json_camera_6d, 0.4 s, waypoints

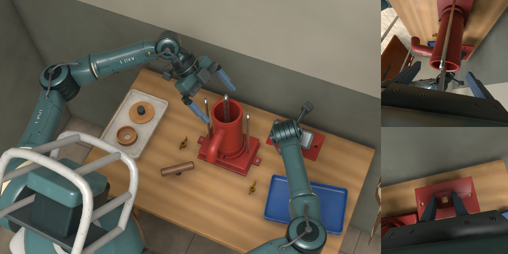R 306 26 1630, 30 5 95, 90 33 -30, 36. L 74 -65 1510, 63 69 36, 59 -72 36, 110. Base. Camera 1532, -9 -50 -86
{"right": {"position": [0.306, 0.026, 1.630], "rotation": [0.331, -0.942, -0.050, 0.896, 0.330, -0.296], "gripper": 0.036}, "left": {"position": [0.074, -0.065, 1.510], "rotation": [-0.508, 0.015, 0.861, 0.590, -0.723, 0.361], "gripper": 0.110}, "base": [0.000, 0.000, 0.000]}

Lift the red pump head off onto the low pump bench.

{"right": {"position": [0.311, 0.053, 1.680], "rotation": [0.330, -0.942, -0.054, 0.896, 0.331, -0.295], "gripper": 0.000}, "left": {"position": [0.074, -0.065, 1.509], "rotation": [-0.507, 0.015, 0.862, 0.590, -0.723, 0.360], "gripper": 0.110}, "base": [0.000, 0.000, 0.000]}
